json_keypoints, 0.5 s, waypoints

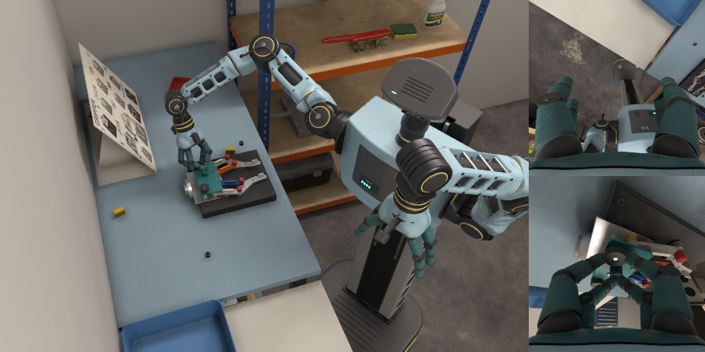R 276 -545 94, 3 42 -91, -100 8 0, 22, tips 19 -21 130, 19 17 130, -19 5 130, -19 -4 130. L 411 168 532, 0 0 -100, 0 -100 0, 112, tips 19 66 131, 19 -66 131, -19 -66 131, -19 66 131. Base. Camera 996 350 1375, -49 -43 -76, -67 74 2
{"right": {"points": [271.8, -595.9, 203.2, 296.7, -546.8, 94.5, 255.3, -543.6, 94.4], "thumb": [18.8, -20.6, 129.8], "index": [18.6, 17.2, 129.9], "middle": [-18.6, 5.4, 130.1], "ring": [-18.6, -3.9, 130.4]}, "left": {"points": [410.8, 167.6, 652.5, 410.7, 101.7, 532.5, 410.5, 233.4, 532.4], "thumb": [18.6, 66.1, 131.0], "index": [18.6, -66.1, 131.0], "middle": [-18.6, -66.1, 131.0], "ring": [-18.6, 66.1, 131.0]}, "base": [0.0, 0.0, 0.000]}

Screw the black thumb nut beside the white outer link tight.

{"right": {"points": [262.3, -593.1, 196.9, 294.1, -550.7, 88.4, 269.2, -540.3, 88.6], "thumb": [18.7, 0.2, 121.4], "index": [18.6, -13.3, 113.6], "middle": [-18.6, -25.1, 108.9], "ring": [-18.6, 27.3, 108.2]}, "left": {"points": [411.8, 166.8, 652.4, 411.8, 100.8, 532.5, 411.7, 232.5, 532.3]}, "base": [0.1, 0.0, 0.001]}
